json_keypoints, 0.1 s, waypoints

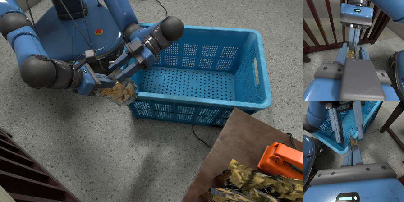R 615 222 507, -27 62 -74, 92 40 0, 6. L 601 251 531, 38 -87 -30, -92 -38 -5, 41. Camera 1017 312 1042, -50 5 -87, 17 98 -4
{"right": {"points": [647.5, 147.7, 595.6, 603.4, 216.4, 506.7, 626.8, 226.7, 506.7]}, "left": {"points": [555.3, 356.2, 566.8, 573.1, 239.6, 529.2, 628.9, 262.8, 532.4]}}

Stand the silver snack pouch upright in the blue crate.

{"right": {"points": [646.9, 149.5, 597.5, 606.0, 216.9, 506.5, 624.3, 225.0, 506.4]}, "left": {"points": [540.8, 390.8, 577.3, 558.6, 274.2, 539.7, 614.5, 297.4, 543.0]}}
